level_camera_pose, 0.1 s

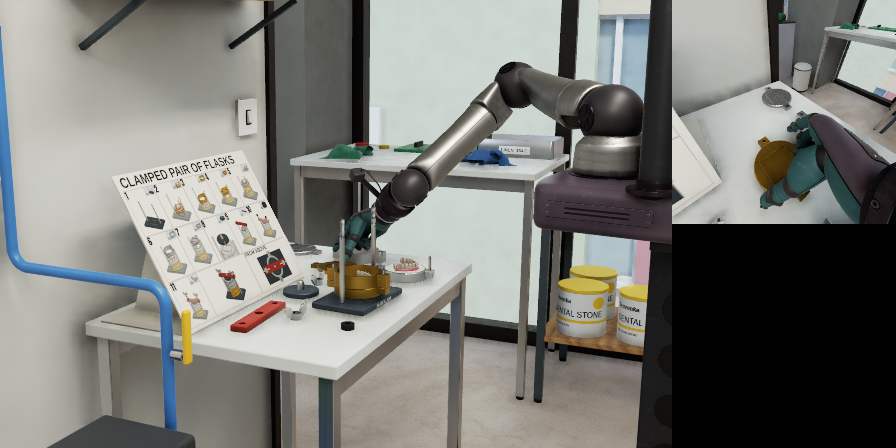R 8 445 1823, -56 83 -7, -13 -1 99, 72, tips 15 -12 123, 15 106 123, 6 44 74, -10 40 66, -21 39 59. Camera 482, 0 20 98, 100 0 0
R502611706444583493487499599072t500500500i500500500m500500500r500500500l500500500

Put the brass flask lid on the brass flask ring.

R502617706444583493487499599072t500499500i501500500l500500499
